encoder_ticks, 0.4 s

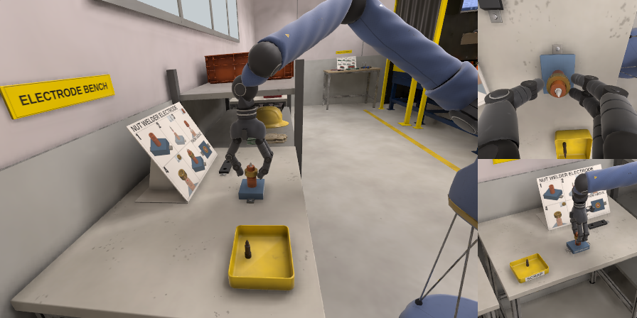R joints 134 16 -138 91 -56 42 -10, 842 -118 82, 0 1 -100, -98 18 0, 48, tips 0 -36 177, 15 34 178, -15 34 178. Torso joints 454. Base. Camera 813 608 425, 8 -92 -38, -100 -6 -8
3574,2228,483,3081,1407,2521,1932,48,0,-36,177,15,34,178,-15,34,178,454,0,0,2048

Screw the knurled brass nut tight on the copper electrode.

3612,2185,401,3094,1515,2555,1445,47,0,-36,177,15,34,178,-15,35,178,454,0,0,2048
